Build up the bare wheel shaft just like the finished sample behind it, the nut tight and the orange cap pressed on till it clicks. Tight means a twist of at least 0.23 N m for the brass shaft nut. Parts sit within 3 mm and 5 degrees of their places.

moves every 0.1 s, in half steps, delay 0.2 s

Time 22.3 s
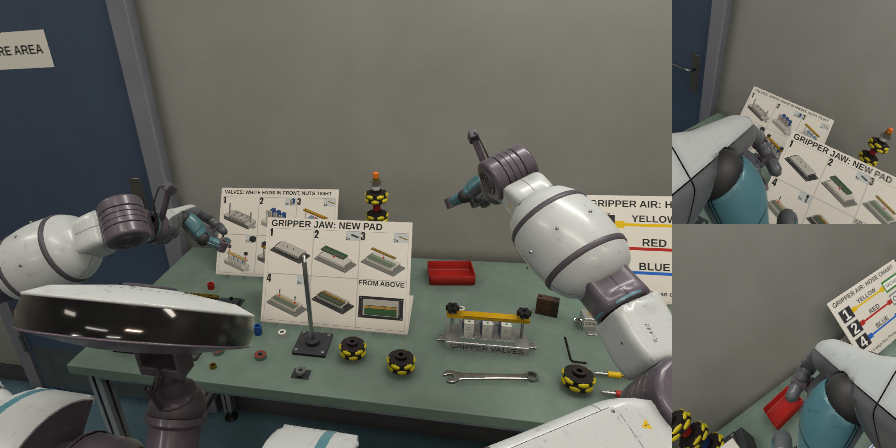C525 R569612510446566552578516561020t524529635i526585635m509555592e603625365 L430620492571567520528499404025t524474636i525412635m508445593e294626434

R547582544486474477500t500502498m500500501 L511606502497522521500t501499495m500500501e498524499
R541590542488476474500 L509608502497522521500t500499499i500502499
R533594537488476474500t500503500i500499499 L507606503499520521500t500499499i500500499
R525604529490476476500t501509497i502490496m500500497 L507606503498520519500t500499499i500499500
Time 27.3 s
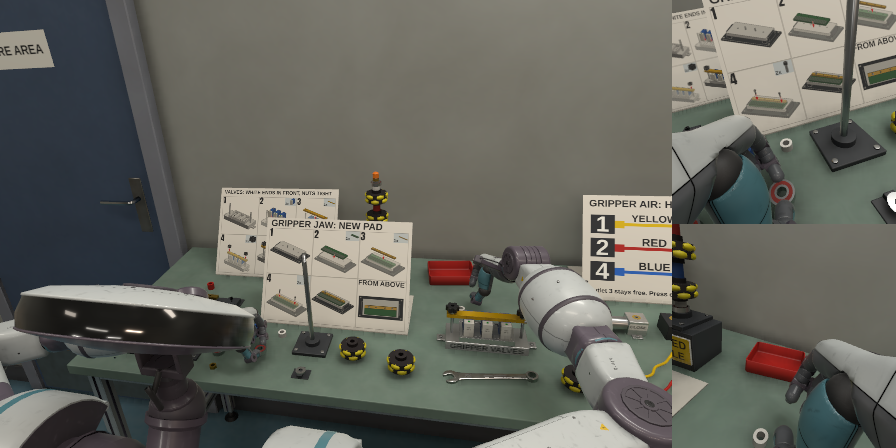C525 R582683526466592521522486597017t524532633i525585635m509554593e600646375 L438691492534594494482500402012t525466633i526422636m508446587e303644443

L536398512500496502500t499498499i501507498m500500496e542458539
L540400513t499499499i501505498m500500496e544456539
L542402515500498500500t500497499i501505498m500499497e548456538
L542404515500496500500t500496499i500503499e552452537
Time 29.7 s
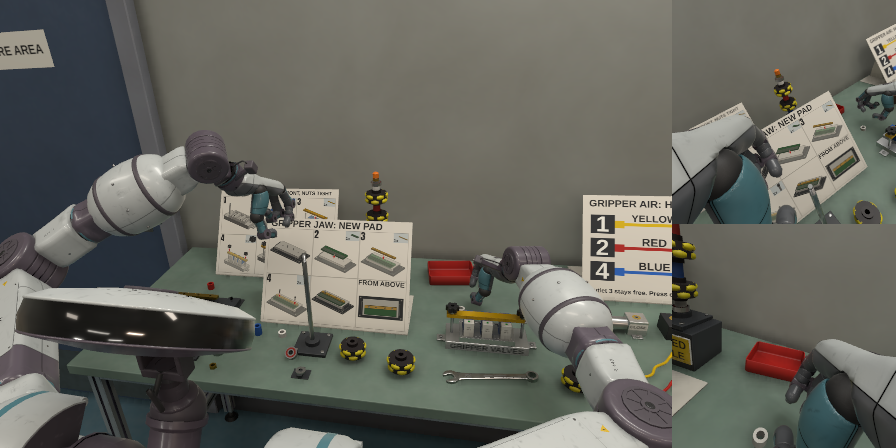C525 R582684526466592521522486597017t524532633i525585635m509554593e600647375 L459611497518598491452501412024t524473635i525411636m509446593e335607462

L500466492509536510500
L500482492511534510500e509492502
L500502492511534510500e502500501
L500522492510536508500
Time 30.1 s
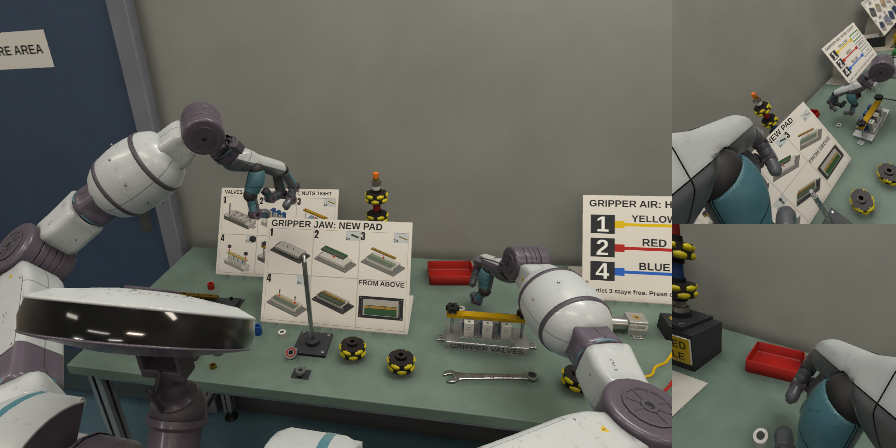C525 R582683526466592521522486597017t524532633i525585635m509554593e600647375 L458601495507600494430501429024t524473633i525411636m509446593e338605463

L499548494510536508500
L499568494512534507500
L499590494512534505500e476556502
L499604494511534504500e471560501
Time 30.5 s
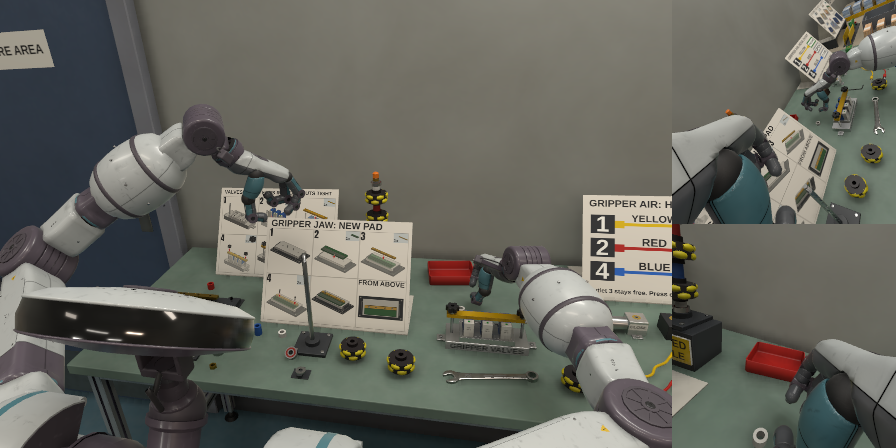C525 R582683526466592521522486597017t524532633i525585635m509554593e600646375 L458608494500600502413501450024t524473633i525411636m509446593e337611464

L497612495511532504500e472562496
L497612495511532504500e474566496
L499610494511534504500e474568494
L499614494511534502500e475568491
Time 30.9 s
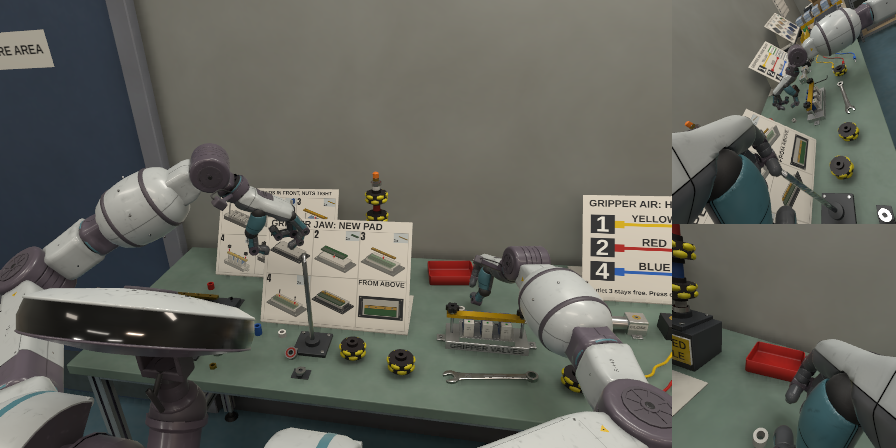C525 R582683526466592521522486597017t524532633i525585635m509554593e600647375 L457631493498599512404501474024t524473633i525411636m509446593e331625463

L499612494512532499500e474564488
L497612495512532499500e474564486
L495610495512532499500e478562485
L497612495512532499500e477562483
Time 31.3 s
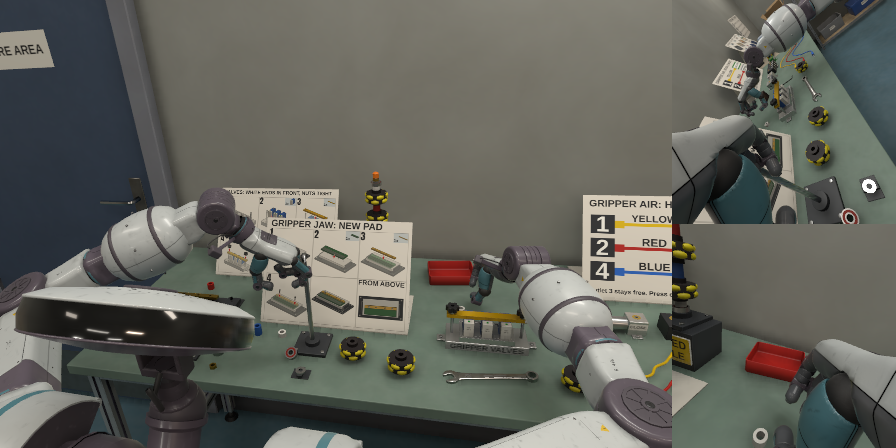C525 R582684526466592521522486597017t524532633i525585635m509554593e600647375 L457655492501598521400501499024t524473633i525411636m509446593e326639461

L497610495512532497500e481558482
L497602495512530497500e479554480
L497576497509522496500e486540485
L498550499505514497500
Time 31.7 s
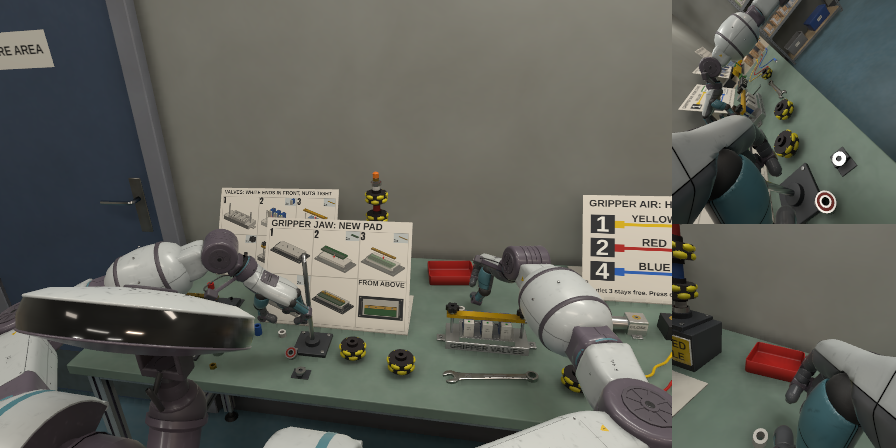C525 R582683526466592521522486597017t524532633i525585635m509554593e600647375 L457679491508595529403501524024t524473633i525411636m509446593e321652457

L500524498502508500500
hold
L500500500
hold
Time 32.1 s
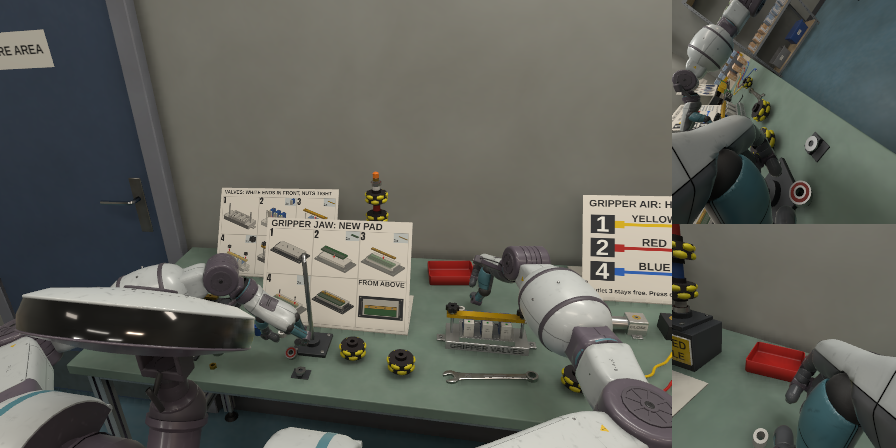C525 R582683526466592521522486597017t524532633i525585635m509554593e600647375 L456689491513594532406502533024t524473633i525411636m509446593e320655456

hold
hold
L504510501
L509522502
L509534504
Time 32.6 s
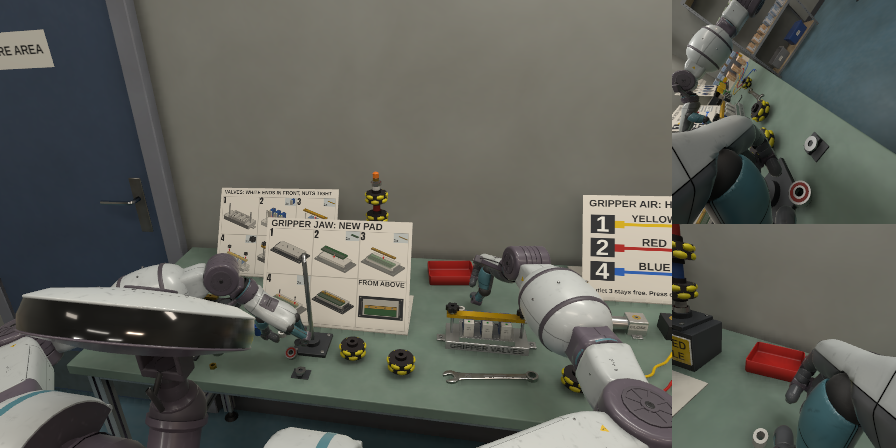C525 R582683526466592521522486597017t524532633i525585635m509554593e600647375 L456689491513594531406502533024t524473633i525411636m509446593e320656456

L509538504t500498500i500502500
L507534503t500495500i500505500
L502524501i500505500
L500512500i500505500
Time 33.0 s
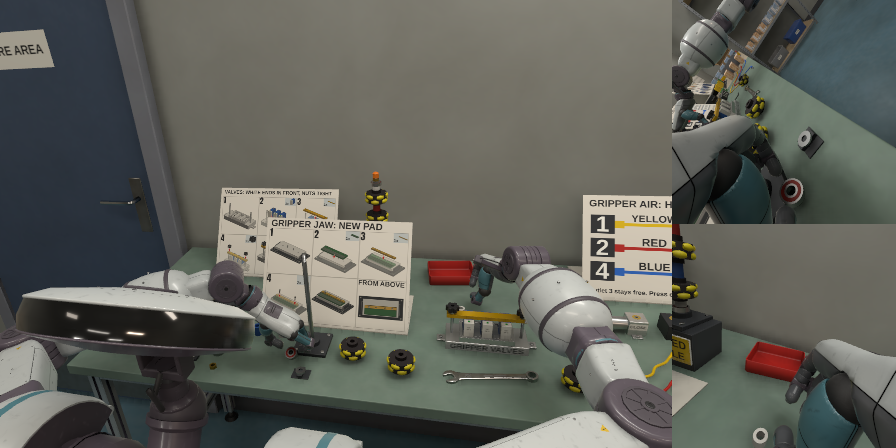C525 R582684526466592521522486597017t524532633i525585635m509554593e600647375 L458696492512594531406501533023t524472633i525412636m509446593e322659456

L500506500502500500500t500498500i501505500
Li501505500
Lt500498500i501505500
Lt500502500i500500501
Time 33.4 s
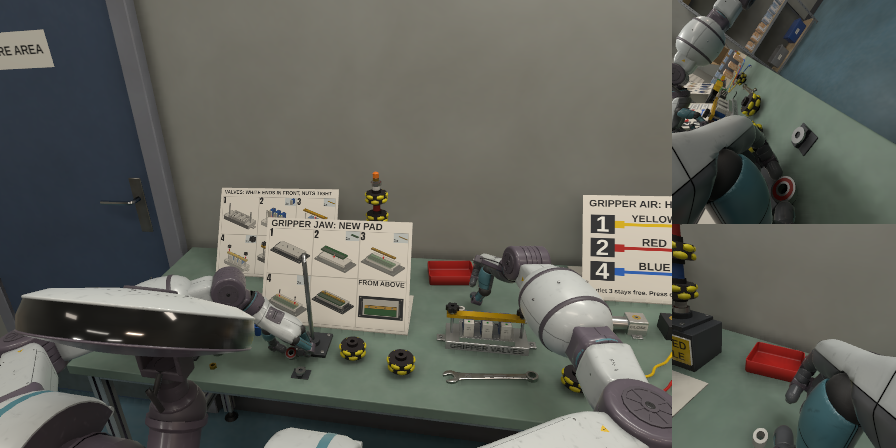C525 R582683526466592521522486597017t524532633i525585635m509554593e600647375 L459698492513594532406502533015t524467633i526418635m509446593e322660456

Lt500498498i500502499m500500499
Lt500494497i500505498m500501496
L498502500t501490497i501508497
L498490500498494500500t501492498m500500496
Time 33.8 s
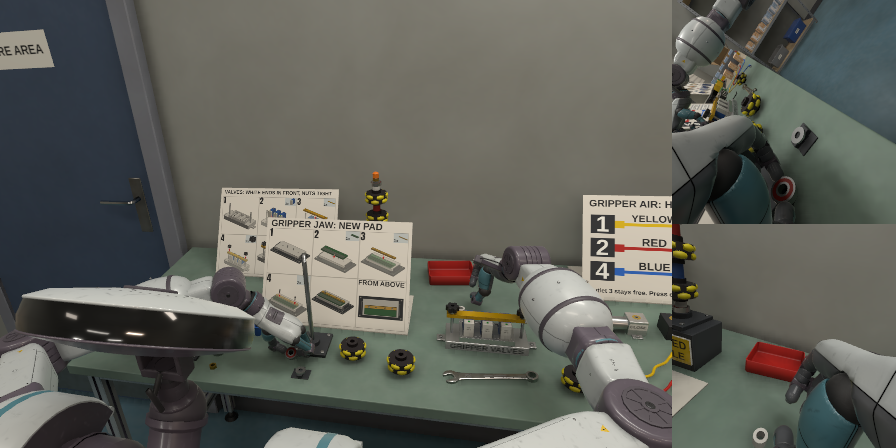C525 R582683526466592521522486597017t524532633i525585635m509554593e600647375 L459698492513594532406502533014t524467633i526420634m509446592e322660456

L500474502496488501500t501492498i502509498m500500496
L502452500494480501500t501491497m500500496e504468509
L503434497492472502500i501509497m500500496
L503424493490468502500m500500496
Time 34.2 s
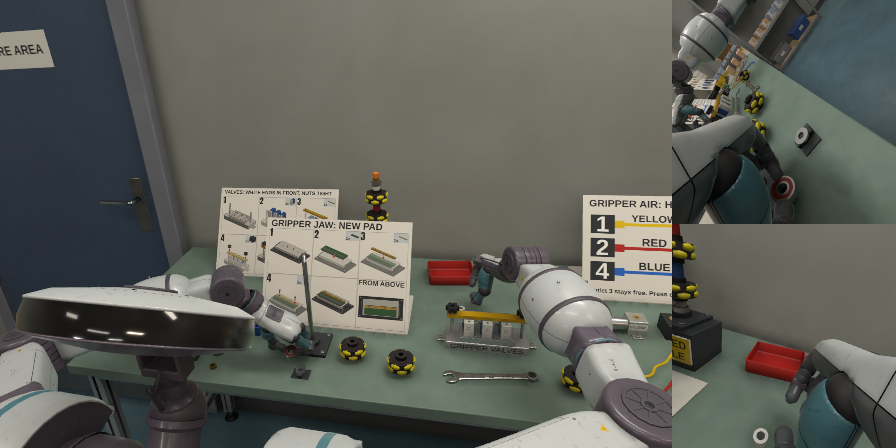C525 R582683526466592521522486597017t524532633i525585635m509554593e600647375 L458695492510595531404502527012t525465633i527421635m509446587e322657456

L504424489490466502500
L503426485490466502500m500500496
L503430479490466500500e511456512
L504432472490466500500
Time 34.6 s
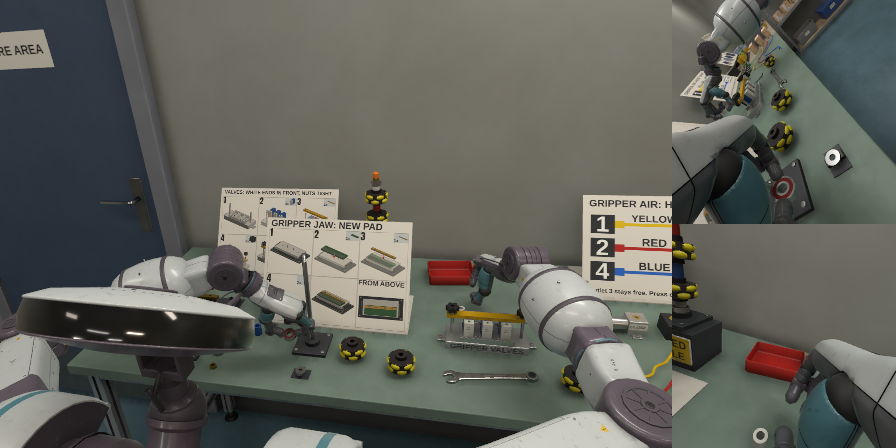C525 R582683526466592521522486597017t524532633i525585635m509554593e600647375 L459679490502597526400502502011t525465633i526421635m509446582e324649459

L502436467489466498500m500498499
L503440460489466498500
L504442454489466498500
L506446447491466498500
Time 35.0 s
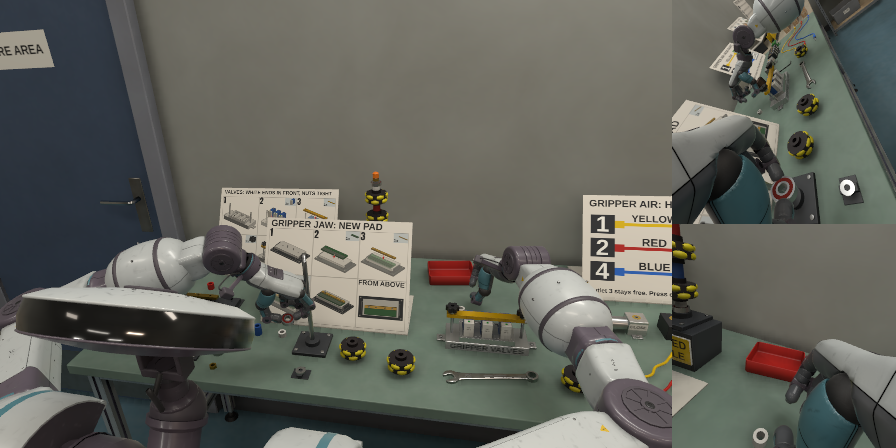C525 R582683526466592521522486597017t524532633i525585635m509554593e600647375 L459664483497598518403502476012t525465633i526421635m509445579e327640461

L506450447491464496500e521456510
L504450454491464496500e518452508
L501450463491466496500
L500450475491466496500
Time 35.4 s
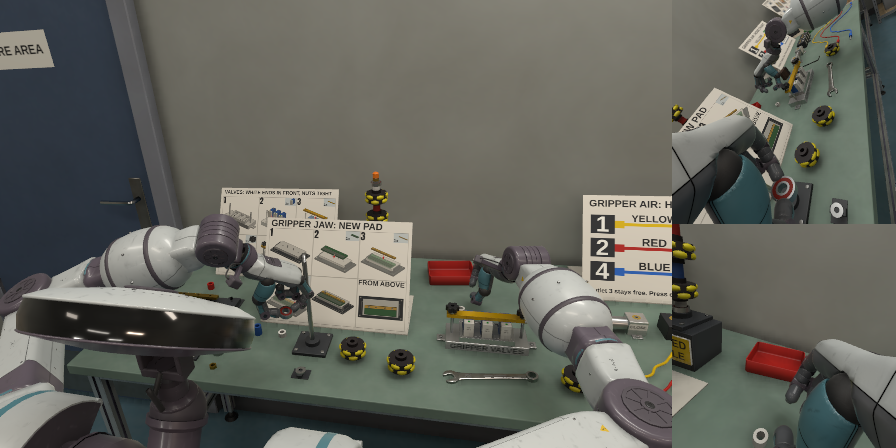C525 R582683526466592521522486597017t524532633i525585635m509554593e600646375 L460653472496599510413501451012t525465633i526421635m509444579e331631463

L498450490490466494500
L497450505492466494500
L494448518492466494500
L494448534492466494500
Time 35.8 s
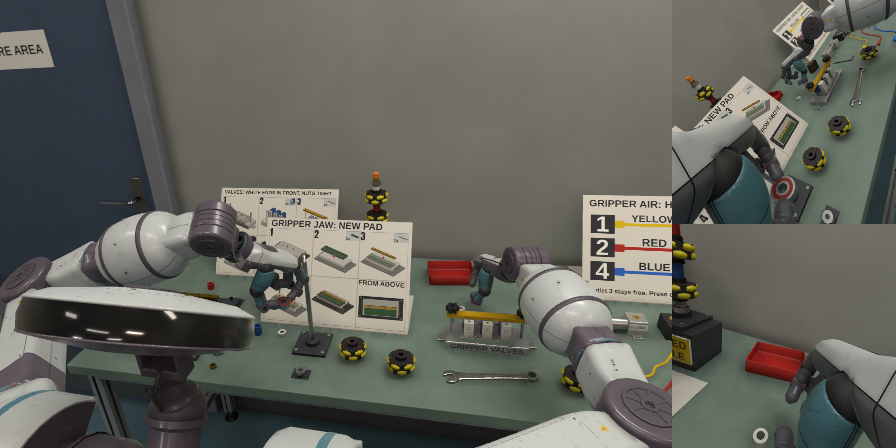C525 R582684526466592521522486597017t524532633i525585635m509554593e600646375 L460642467499600502429501430012t525465633i526421635m509444579e334624464

L493450549494466493500
L493456559496466493500e508472498
L494460563496466493500e508476500
L498470568496466491500e513486503
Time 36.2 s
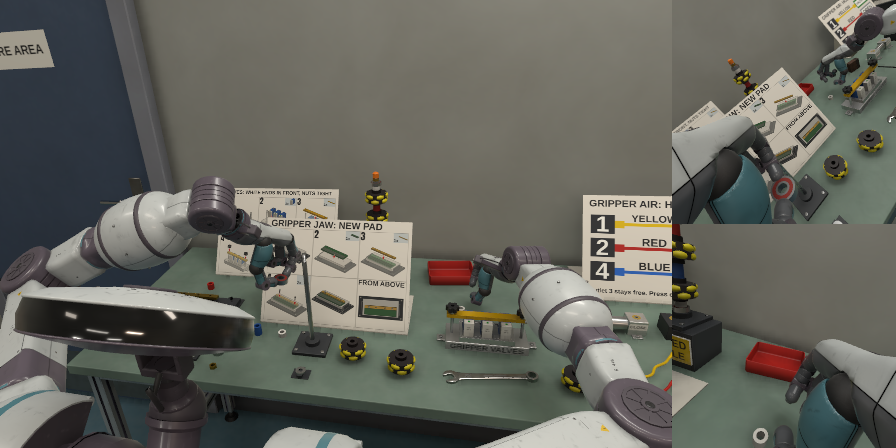C525 R582683526466592521522486597017t524532633i525585635m509554593e600647375 L459630476505600497450500414012t525465633i526421635m509444579e336618465

L504482571498466490500e515488505
L509500574498466492500
L515514572500468492500
L516522558501476494500
